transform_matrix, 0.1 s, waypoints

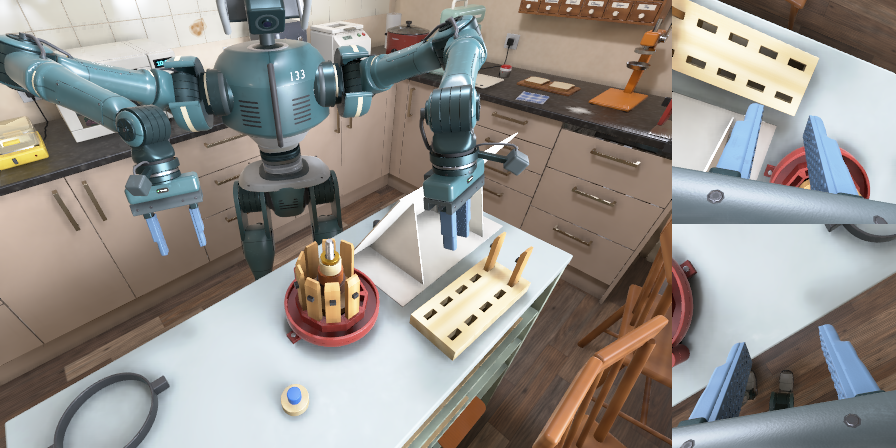R 484 -198 203, 30 6 -95, 18 -98 0, 55. L 600 272 236, 19 14 -97, 61 -79 1, 34. Base. Camera 996 3 617, -77 13 -63, 18 98 -2
right matrix: 0.936 0.182 0.300 0.484 0.172 -0.983 0.059 -0.198 0.306 -0.003 -0.952 0.203; gripper: 0.055
left matrix: 0.769 0.609 0.195 0.600 0.593 -0.793 0.140 0.272 0.240 0.007 -0.971 0.236; gripper: 0.034
base: 0.000 0.000 0.000

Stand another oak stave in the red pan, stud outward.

right matrix: 0.937 0.184 0.297 0.485 0.175 -0.983 0.057 -0.198 0.302 -0.001 -0.953 0.203
left matrix: 0.937 0.141 0.319 0.584 0.136 -0.990 0.038 0.333 0.321 0.008 -0.947 0.232
base: 0.001 0.000 0.000
